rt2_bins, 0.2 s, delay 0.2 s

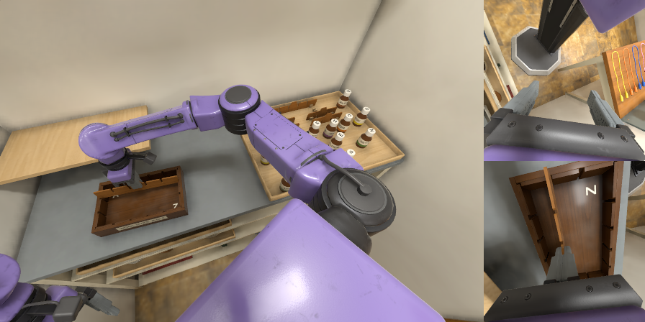R 549 -10 90, 2 4 -100, -88 48 0, 3. L 239 200 165, -50 1 -86, -54 77 32, 94. Base. Head -44 55. Camera 102 -50 641, 41 -40 -82, -69 -72 0

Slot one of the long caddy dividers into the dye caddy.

0 129 129 121 127 128 128 254 128 128 128 128 128 128 0 128 128 128 128 128
